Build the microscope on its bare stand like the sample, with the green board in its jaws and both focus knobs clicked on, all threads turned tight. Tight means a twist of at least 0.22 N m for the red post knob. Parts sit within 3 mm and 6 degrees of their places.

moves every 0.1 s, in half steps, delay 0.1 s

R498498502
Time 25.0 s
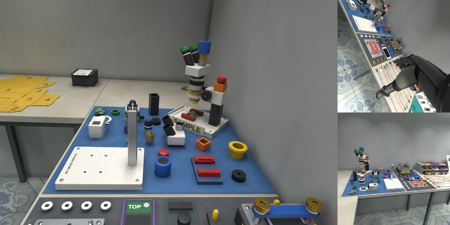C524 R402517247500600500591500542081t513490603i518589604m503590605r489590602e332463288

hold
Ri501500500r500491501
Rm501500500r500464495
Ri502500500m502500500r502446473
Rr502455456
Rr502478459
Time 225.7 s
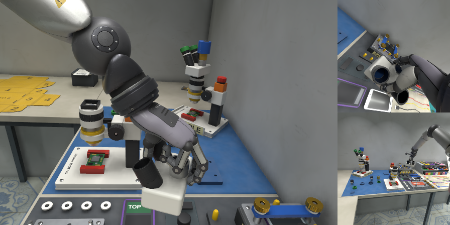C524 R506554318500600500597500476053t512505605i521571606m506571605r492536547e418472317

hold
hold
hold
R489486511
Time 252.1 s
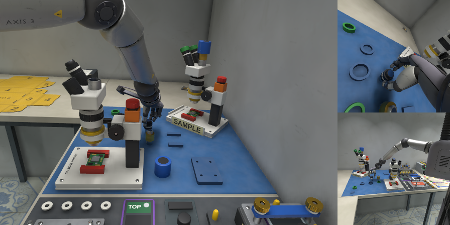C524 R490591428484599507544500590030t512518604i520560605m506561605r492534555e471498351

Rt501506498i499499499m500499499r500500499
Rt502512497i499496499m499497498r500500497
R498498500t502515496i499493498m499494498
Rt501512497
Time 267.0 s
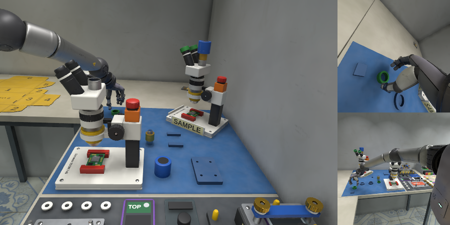C524 R451591464500600500544500590049t512508604i520570605m505570605r492534555e408515384

hold
hold
R500510498
R500524498
R500534498
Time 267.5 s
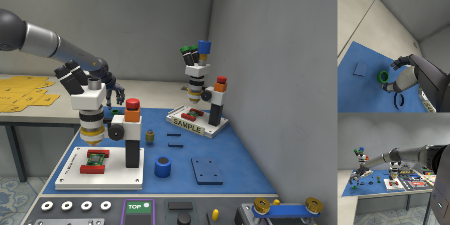C524 R452592464500600500544500590049t512508604i520570605m505570605r492534555e407516385

R498536498t500505500i500496500m500496500
R498528498t500513500i500488500m500488500
R498520498i500488500
R498510500t500503500i500499500m500499500
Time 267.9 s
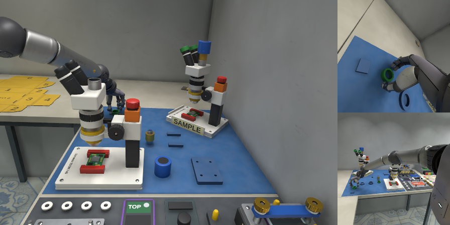C524 R452598463500600500544500590035t512515604i520563605m505563605r492534555e405521387

R498504500t501506499i499498500m500499500r500500498
Rt501511498i499496499m500497499
Rt501513498i499493499m500494499r500500497
Ri500493498m500494498
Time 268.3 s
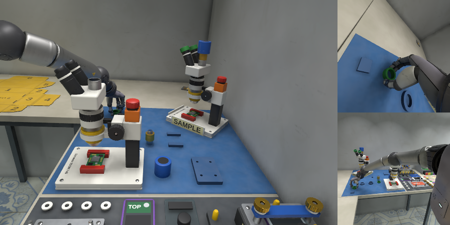C524 R452599464500600500544500590029t513519604i520561605m505561605r492534553e405521387

Rt501512497m500494498r500500498
Ri499493499m500493498r500500498
Rr500500498
R498488498r500500498
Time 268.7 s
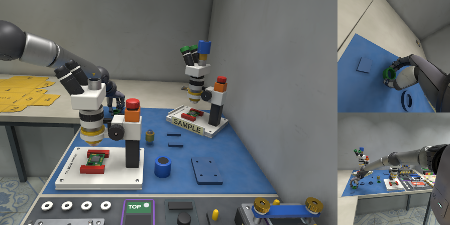C524 R452599464500600500544500590028t513520604i520560605m505560605r492534551e405521387

R498474498
R498448500m500494499r500500498
R498418500e524448469
R496394500
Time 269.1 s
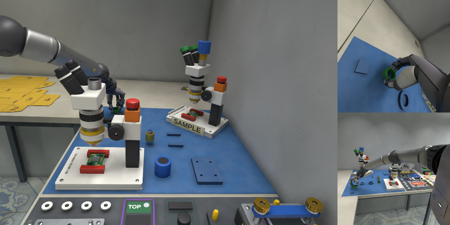C524 R452593464500600500544500590028t513519604i520560605m505560605r492534549e407516385

R496380498m500494498r500501499
R496380498
R496386498
R498404498
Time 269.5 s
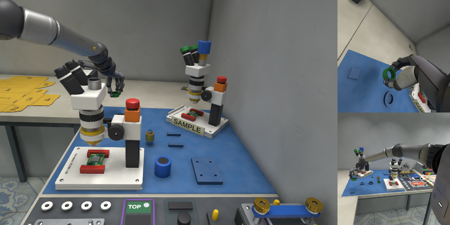C524 R452574464500600501544499590028t513519604i520560605m505560605r492535548e411506379

R498426498r499501499
R498452498
R498474498
hold
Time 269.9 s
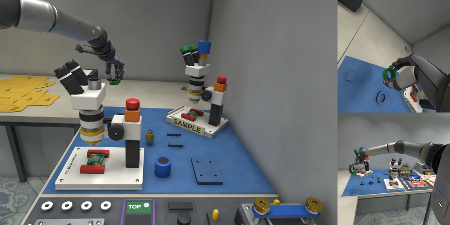C524 R452564464500600500544500590028t513519604i520560605m505560605r491536547e412502377

hold
hold
B500499499
B502495493
B507487482
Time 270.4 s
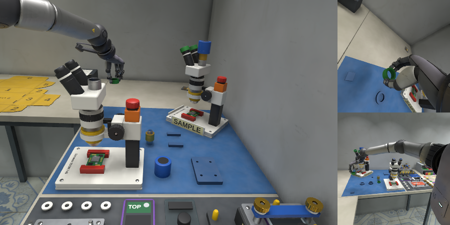C524 R452564463500600500544500590028t513519604i520560605m505560605r491536547e413502376

B512477468
B516467454
B519459443
B522453434
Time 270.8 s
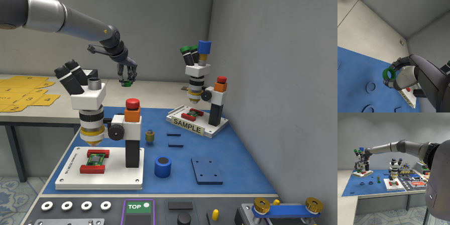C524 R474564450500600500553500585028t513519604i520560605m505560605r491536547e429502365

B523448428
B524445423
B525443421
B525444422
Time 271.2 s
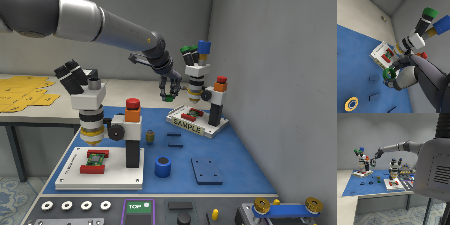C524 R516564414500600500570500572028t513519604i520560605m505560605r491536547e454502340

Rt500512497r500501500 B524446425
B522451431
B519457439
B516465450
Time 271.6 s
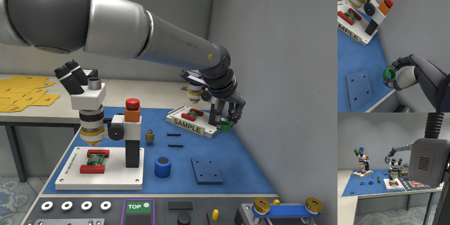C524 R550564371500600500583500555028t512519604i520560605m505560605r491536547e472502313

B513473462
B509482475
B504492488
hold
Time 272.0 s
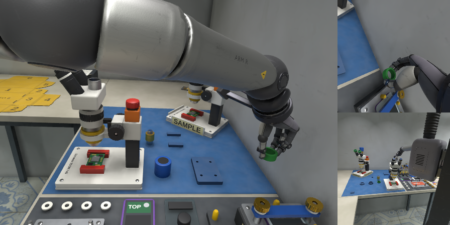C524 R562564348500600500588500547028t512519604i520560605m505560605r491536547e478502301

hold
hold
hold
hold
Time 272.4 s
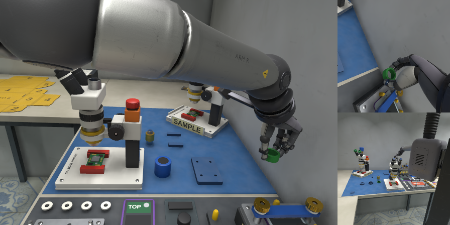C524 R561564349500600500588500547028t512519604i520560605m505560605r491536547e478502302

hold
hold
R484486505498496500500
R468474508496488498500
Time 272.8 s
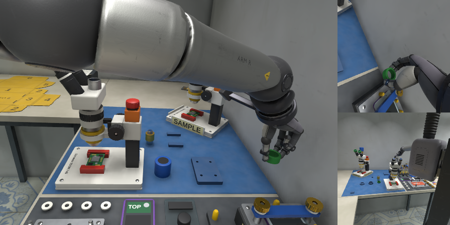C524 R561564348500600500588500547028t512519604i520560605m505560605r491536547e478502301

R443454515492472498500
R417438520488454497500
R393426528484438497500
R378420533482426495500
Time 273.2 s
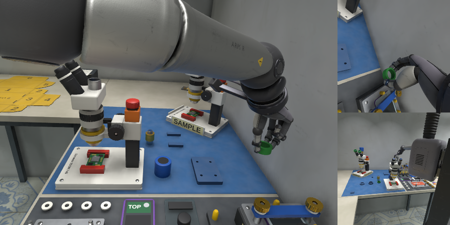C524 R552557351502600495579501561028t512519604i520560605m505560605r491536547e474498293

R370420535480420495500
R366422535478418495500
R366428535478418495500
R366432535478418495500
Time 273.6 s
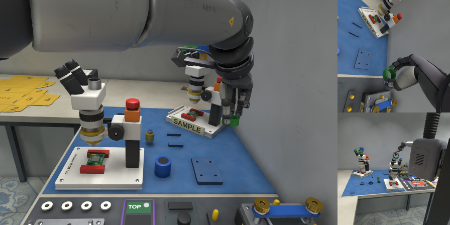C524 R532544356509599486546508588028t512519604i520560605m505560605r491536547e470497285

R366436535478416495500
R366440535478416495500
R366444533478416495500
R366448533478418495500e507484516
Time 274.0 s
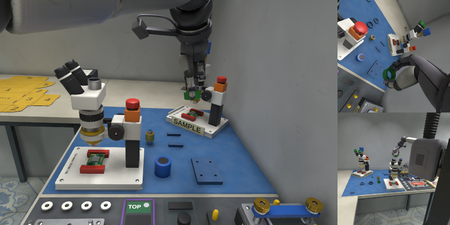C524 R511534362520596481503519598028t512519604i520560605m505560605r491536547e468495283

R366452533476418495500
R368456533476418495500
R368460533476416495500
R368464533478416495500
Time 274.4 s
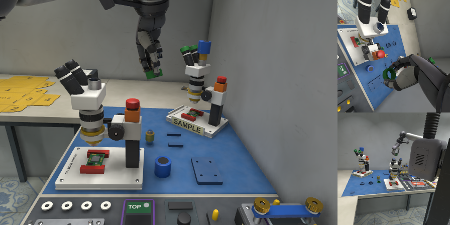C524 R490526367533592481460532586028t512519604i520560605m505560605r491536547e470490288

R368468533478418497500
R368472533478418495500
R369478531476418495500
R371484531478420495500
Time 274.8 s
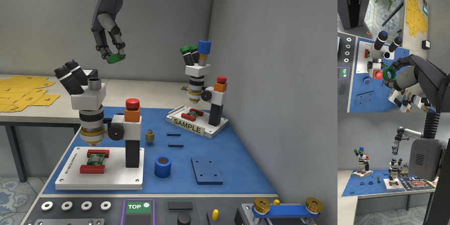C524 R470521373543589487428543554028t512519604i520560605m505560605r491536547e472482297

R379492529478424497500e507452588
R389498528482430497500e505460588
R407504525484440497500
R423508520486450497500
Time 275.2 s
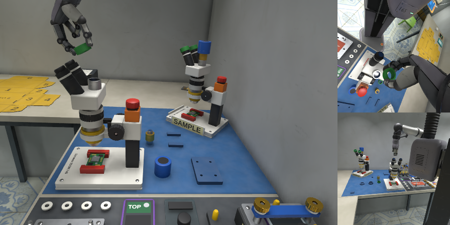C524 R451520378549587496414549514028t512519604i520560605m505560605r491536547e473474312

R445514515490466499500
R461516512494480500500
R478516509
R490512505
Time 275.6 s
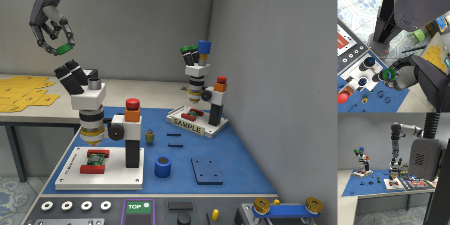C524 R442522381551586501414551495028t512519604i520560605m505560605r491536547e473472319

R496508504
R498504502t502512498
hold
hold
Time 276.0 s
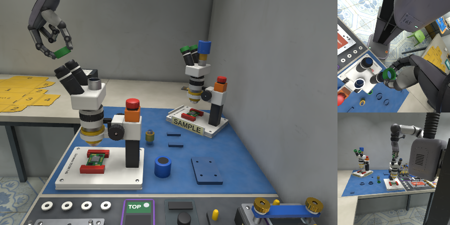C524 R441523381550587501414550494028t512519604i520560605m505560605r491536547e473472320

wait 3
R498500502
hold
hold
Re496492498
Re484472493
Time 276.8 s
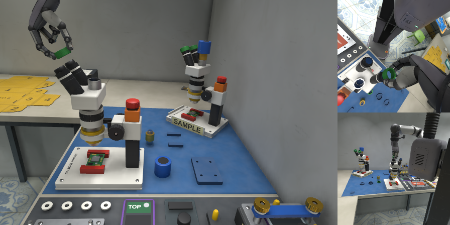C524 R441524381550587501414550494028t513519604i520560605m505560605r491536547e473472320

Re471452490
Re461440488
Re455438488
Re451438491
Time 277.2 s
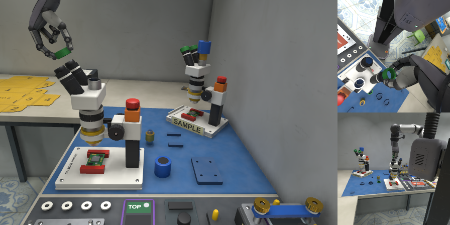C524 R441524381550586501414550494028t513519604i520560605m505560605r491536547e468463318

Re456448492
hold
Rt500512497
hold
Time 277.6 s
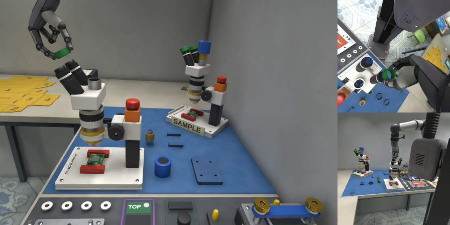C524 R441523381550586501414550494028t513519604i520560605m505560605r491536547e462457317

hold
R504506502500498498500
R508512502500498496500
R510516501
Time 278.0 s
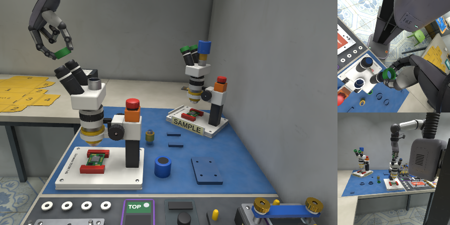C524 R442524381551586502414551494028t512519604i520560605m505560605r491536547e462457317

R508516502
R508514502
R506512502
hold
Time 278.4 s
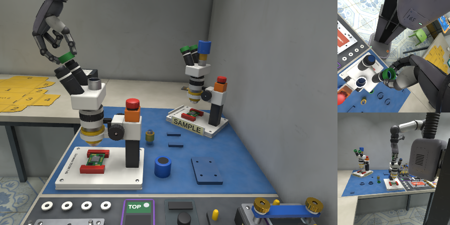C524 R443527381552586502415552493028t512519604i520560605m505560605r491536547e463458318

hold
hold
hold
R502504502
R506510502t500509498i500495499m500496499
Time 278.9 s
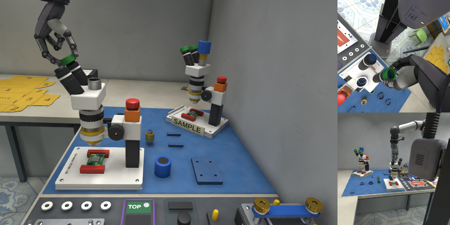C524 R444527381551586502415551493028t512519604i520560605m505560605r491536547e463458318

Rt500503500i500498500m500498500
Rt500499500i500501500m500501500
R500502500t500498500i500502500m500502500
Rt500497500i500504500m500504500
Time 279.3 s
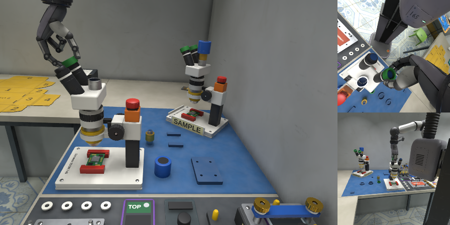C524 R445529381551586502415551494031t512518605i520561606m505561605r491536547e464458318

Rt500496500i500505500m500504500
Rt501496500m500504500r500499503
Rr501498505
Rr501498505
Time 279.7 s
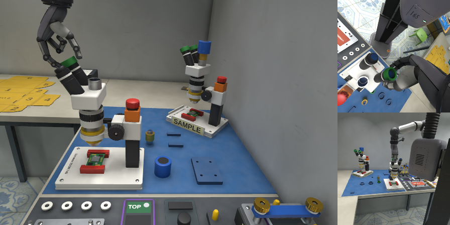C524 R445529381551586502415551494039t512514605i520566605m505566605r491536548e464459318

Rt500499500r500499505
R496496502t500496500i500503500m500503500r500499504
R490484501
R480470503t500496500i500503500m500503500
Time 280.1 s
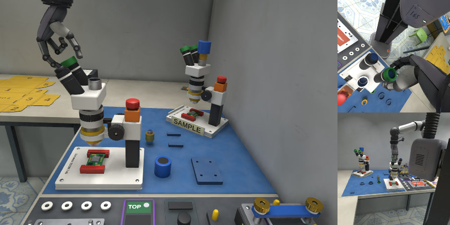C524 R445529381551586502415551493043t512512605i520568605m505568605r492534554e463458318

R475470515500500504500
R476484535499500510500
R487516565499500518500
R505550592497500526500
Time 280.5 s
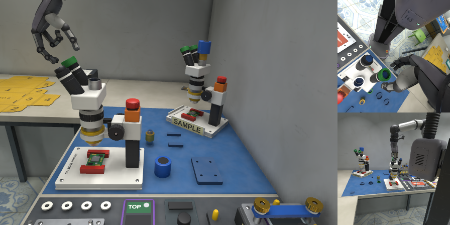C524 R441525384549587502413549493048t512509604i520569605m505570605r492534555e463457322

R530586609498500532500
R552614609498500538500
R573632596500500538500
R590642579500500538500
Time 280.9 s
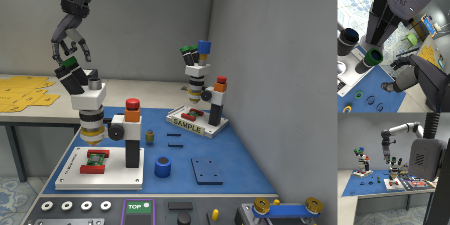C524 R446539401532595500405532493048t512509604i520570605m505570605r492534555e470469339

R603646557500500534500
R608648538500500532500
R611650520502500528500
R606650506501500526500
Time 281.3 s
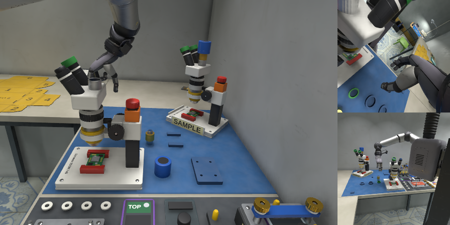C524 R462562410512599500401512493048t512509604i520570605m505570605r492534555e475491348

R590638495501500518500
R568618492501500512500
R542588492
R522562495
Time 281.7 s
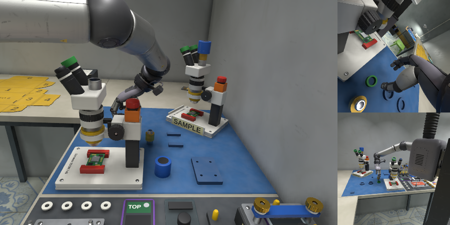C524 R476584410501600500400501493048t512509604i520570605m505570605r492534555e473509355

R508538498
R504524498
hold
hold
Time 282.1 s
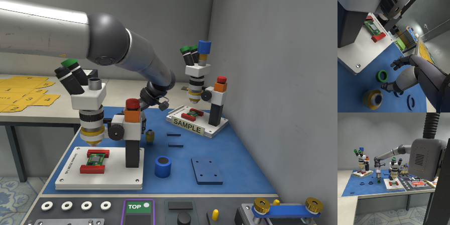C524 R478591410500600500400500493048t512509604i520570605m505570605r492534555e472513356

hold
hold
R496512498
R496526498
R494538498
